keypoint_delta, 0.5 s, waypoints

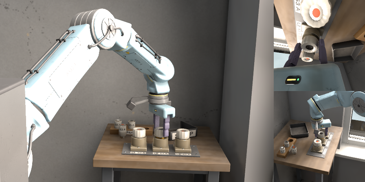R 76 345 1153, 1 100 0, -44 0 90, 50. Camera 414, 0 19 98, 100 -2 0

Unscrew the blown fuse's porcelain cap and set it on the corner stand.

R527500496423501511576499491
